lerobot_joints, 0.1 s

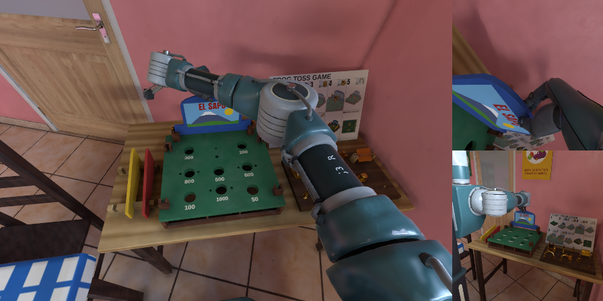R joints 86 2 -90 53 34 -91 43, 724 -39 255, -1 -62 -79, 100 -7 4, 4, tips 16 33 125, 25 52 126, 7 54 125, -10 43 56, -22 42 51. Torso joints 711. Base. Head -8 50. Camera 132 -12 668, 63 -9 -77, -14 -99 0
{"j1.pos": 86.2, "j2.pos": 2.1, "j3.pos": -89.9, "j4.pos": 53.2, "j5.pos": 34.0, "j6.pos": -91.2, "j7.pos": 43.4, "grip.pos": 5, "thumb_x.pos": 16.1, "thumb_y.pos": 33.4, "thumb_z.pos": 124.6, "index_x.pos": 25.3, "index_y.pos": 52.0, "index_z.pos": 126.2, "middle_x.pos": 7.4, "middle_y.pos": 53.8, "middle_z.pos": 125.1, "ring_x.pos": -9.9, "ring_y.pos": 42.9, "ring_z.pos": 55.6, "little_x.pos": -21.9, "little_y.pos": 41.7, "little_z.pos": 51.0, "t1.pos": 711.4, "forward.pos": 0.0, "left.pos": 0.0, "turn_left.pos": 0.0, "pan.pos": -8.0, "tilt.pos": 50.0}

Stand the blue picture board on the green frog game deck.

{"j1.pos": 85.7, "j2.pos": 2.4, "j3.pos": -90.2, "j4.pos": 53.8, "j5.pos": 33.4, "j6.pos": -91.1, "j7.pos": 44.2, "grip.pos": 0, "thumb_x.pos": 21.8, "thumb_y.pos": 56.3, "thumb_z.pos": 115.7, "index_x.pos": 20.3, "index_y.pos": 38.0, "index_z.pos": 120.2, "middle_x.pos": 6.0, "middle_y.pos": 45.3, "middle_z.pos": 120.8, "ring_x.pos": -10.0, "ring_y.pos": 43.1, "ring_z.pos": 55.3, "little_x.pos": -21.6, "little_y.pos": 41.7, "little_z.pos": 51.1, "t1.pos": 711.5, "forward.pos": -0.2, "left.pos": -0.1, "turn_left.pos": 0.0, "pan.pos": -8.0, "tilt.pos": 50.0}
